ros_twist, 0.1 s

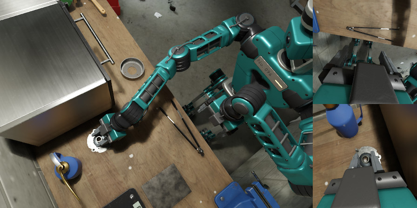R 768 -156 36, 68 -5 -73, -9 -100 0, 35. L 409 25 197, 0 0 -100, 0 -100 0, 94. Camera 732 3 776, -31 -21 -93, -83 54 15

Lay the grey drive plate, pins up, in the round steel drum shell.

right_twist: {linear: {x: 0.000, y: 0.000, z: 0.000}, angular: {x: 0.00, y: 0.00, z: 0.00}}
right_gripper: {position: 0.002}
left_twist: {linear: {x: 0.000, y: 0.000, z: 0.000}, angular: {x: 0.00, y: 0.00, z: 0.00}}
left_gripper: {position: 0.094}
